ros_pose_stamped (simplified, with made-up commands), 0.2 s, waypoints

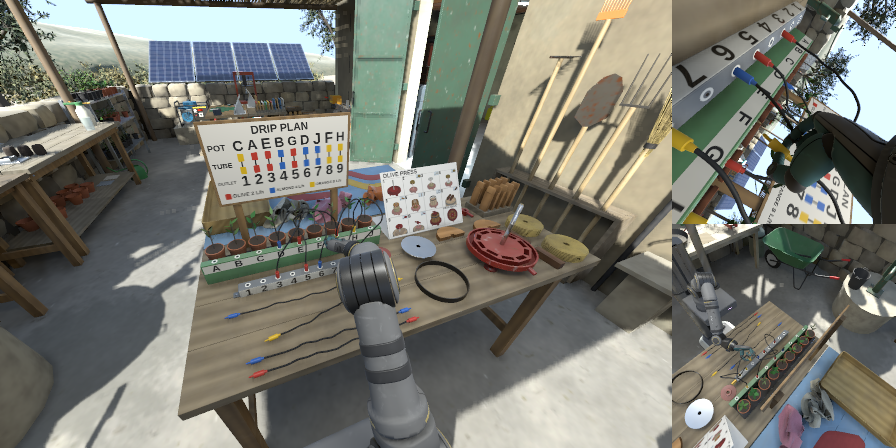R 661 -99 989, 92 -31 -24, 34 93 9, 1, tips 17 29 89, 15 48 91, 6 38 53. Base. Head -20 34. Camera 23 129 1513, 78 -28 -57, -34 -94 0
pose: {position: {x: 0.6608, y: -0.0990, z: 0.9885}, orientation: {x: 0.165, y: 0.770, z: -0.073, w: 0.611}}
gripper: {position: 0.0010}
thumb: {thumb_x: 0.0173, thumb_y: 0.0294, thumb_z: 0.0894}
index: {index_x: 0.0153, index_y: 0.0481, index_z: 0.0913}
middle: {middle_x: 0.0058, middle_y: 0.0379, middle_z: 0.0530}
base: {forward: 0.0000, left: 0.0000, turn_left: 0.000}
head: {pan: -0.346, tilt: 0.601}

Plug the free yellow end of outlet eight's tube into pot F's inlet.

pose: {position: {x: 0.7041, y: -0.0823, z: 0.9827}, orientation: {x: 0.096, y: 0.744, z: -0.081, w: 0.656}}
gripper: {position: 0.0004}
thumb: {thumb_x: 0.0173, thumb_y: 0.0444, thumb_z: 0.0814}
index: {index_x: 0.0192, index_y: 0.0329, index_z: 0.0819}
middle: {middle_x: 0.0058, middle_y: 0.0377, middle_z: 0.0533}
base: {forward: 0.0001, left: -0.0002, turn_left: 0.000}
